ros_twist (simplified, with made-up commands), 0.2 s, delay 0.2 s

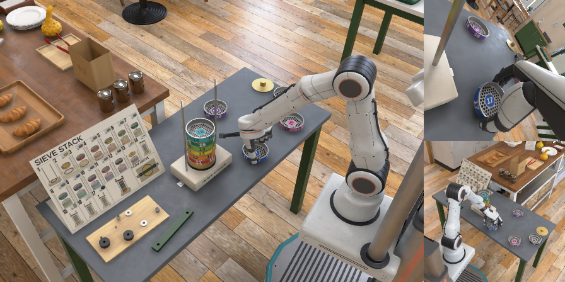R 499 -86 32, -15 -7 -99, 43 -90 0, 99, tips 22 7 177, 34 127 178, 9 127 178, -14 58 82, -30 58 74. Base. Camera 7 1006 1303, 38 -59 -72, -84 -54 0

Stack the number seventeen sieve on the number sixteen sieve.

twist: {linear: {x: -0.001, y: 0.101, z: 0.181}, angular: {x: 0.00, y: -0.01, z: 0.40}}
gripper: {position: 0.084}
thumb: {thumb_x: 0.000, thumb_y: 0.000, thumb_z: 0.000}
index: {index_x: 0.000, index_y: 0.000, index_z: 0.000}
middle: {middle_x: 0.000, middle_y: 0.000, middle_z: 0.000}
ring: {ring_x: 0.002, ring_y: 0.008, ring_z: -0.008}
little: {little_x: 0.000, little_y: 0.000, little_z: 0.000}
cmd_vel: {linear: {x: 0.000, y: 0.000}, angular: {z: 0.00}}
